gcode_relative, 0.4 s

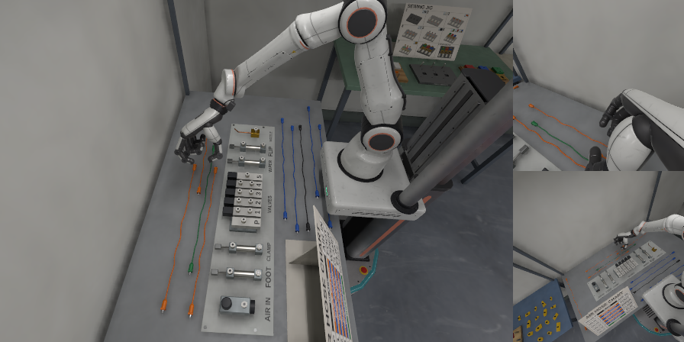R 638 63 176, -13 51 -85, 98 18 -4, 26, tips 23 33 154, 23 100 157, 9 62 106, -14 57 94, -30 56 85. Base. Camera 460 617 903, -2 -60 -80, -100 -5 6

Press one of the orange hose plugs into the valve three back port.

G91 G1 X7.5 Y2.1 Z-93.1 A1.5 B-1.3 C-4.9 S26.5
